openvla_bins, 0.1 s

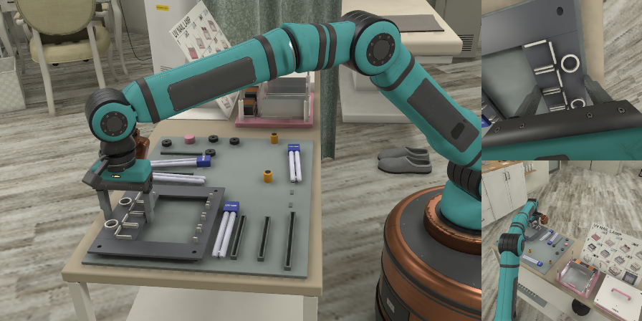R -230 112 1027, 5 87 48, -99 -3 15, 80. Camera 610, -5 -87 -48

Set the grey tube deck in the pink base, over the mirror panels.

128 123 126 128 128 128 161
